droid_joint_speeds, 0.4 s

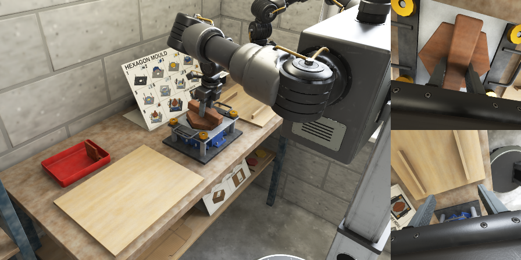R joints 107 39 -124 105 -64 7 65, 514 -313 196, 0 0 -100, -100 2 0, 80. L joints 93 -8 -116 77 -65 1 -1, 544 -22 136, 14 1 -99, 5 -100 0, 34. Torso joints 859. Camera -144 808 786, 55 -62 -57, -74 -67 1

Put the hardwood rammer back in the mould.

[0.00, 0.00, 0.00, 0.00, 0.00, 0.00, 0.00, 0.27, -0.04, -0.02, -0.01, -0.11, 0.00, 0.11, -0.08, 0.99, 0.000]
